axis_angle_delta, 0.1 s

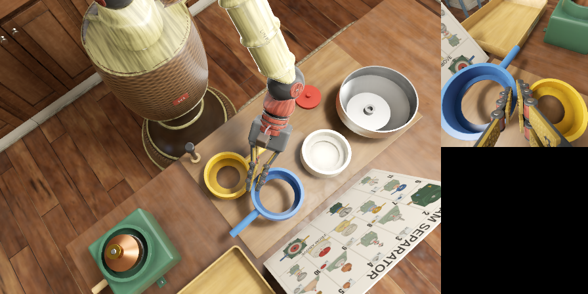R 602 14 115, 39 -57 -73, -83 -56 0, 8. Camera 764 -96 939, -34 10 -94, 54 83 -11

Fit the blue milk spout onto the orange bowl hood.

position: -1.2 -5.6 3.3; rotation: -0.85 0.18 -0.50 0.4; gripper: 0.0
